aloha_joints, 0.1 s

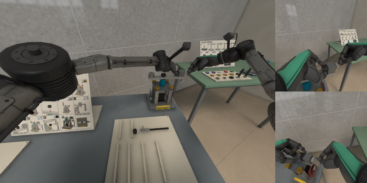R joints 95 24 -23 29 77 -80 -3, 744 -235 992, -12 69 -71, 98 19 2, 0, tips 8 47 122, 17 48 124, 6 45 63, -10 43 56, -22 42 50. L joints 121 5 -109 66 57 -35 109, 726 -148 991, 30 -60 -74, -95 -17 -25, 13, tips 15 -26 124, 15 -63 125, 6 -45 62, -10 -42 56, -22 -42 51. Torso joints 153. Base. Head 6 21. Camera 203 10 1209, 81 10 -57, 10 -99 -3
[2.109, 0.088, -1.897, 1.147, 1.000, -0.610, 1.899, 0.14, 0.015, -0.026, 0.124, 0.015, -0.063, 0.125, 0.006, -0.045, 0.062, -0.010, -0.042, 0.056, -0.022, -0.042, 0.051, 1.662, 0.412, -0.406, 0.505, 1.348, -1.390, -0.049, 0.00, 0.008, 0.047, 0.122, 0.017, 0.048, 0.124, 0.006, 0.045, 0.063, -0.010, 0.043, 0.056, -0.022, 0.042, 0.050, 0.153, 0.000, 0.000, 0.000, 0.107, 0.362]

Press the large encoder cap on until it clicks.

[2.110, 0.089, -1.897, 1.150, 0.993, -0.611, 1.904, 0.13, 0.016, -0.025, 0.124, 0.015, -0.064, 0.125, 0.006, -0.045, 0.062, -0.010, -0.043, 0.056, -0.021, -0.042, 0.051, 1.706, 0.439, -0.397, 0.447, 1.348, -1.430, -0.091, 0.00, 0.016, 0.056, 0.120, 0.018, 0.041, 0.121, 0.006, 0.045, 0.063, -0.010, 0.043, 0.056, -0.022, 0.042, 0.050, 0.153, 0.000, 0.000, 0.000, 0.107, 0.362]
